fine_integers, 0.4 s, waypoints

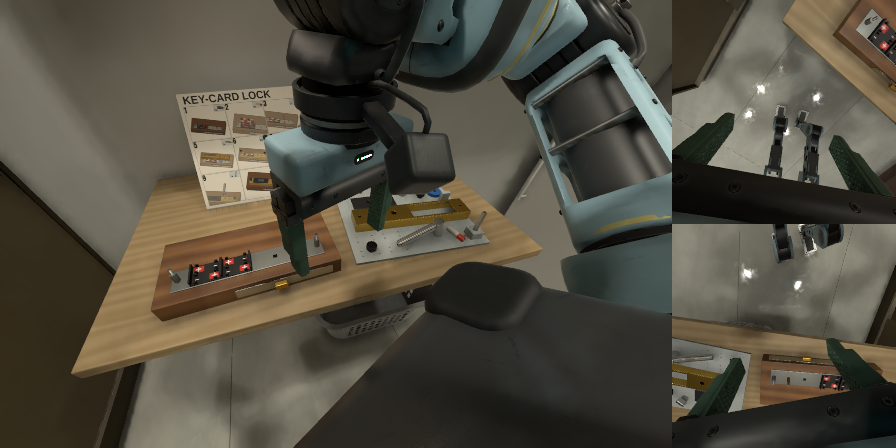R 332 -176 257, 0 0 -100, 5 100 0, 95. L 404 155 283, 0 0 -100, 0 -100 0, 110. Base. Head -40 43. Camera 198 -53 449, 55 -47 -68, -65 -76 0
33223,-17575,25689,-791,-31404,2,9468,40368,15453,28322,31407,11,-2,11000,0,0,0,-7067,7548

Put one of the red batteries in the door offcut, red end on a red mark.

39048,-26523,21797,-8019,-30420,28,2988,40373,15414,28325,31411,9,-6,11000,4,-17,0,-7058,7552
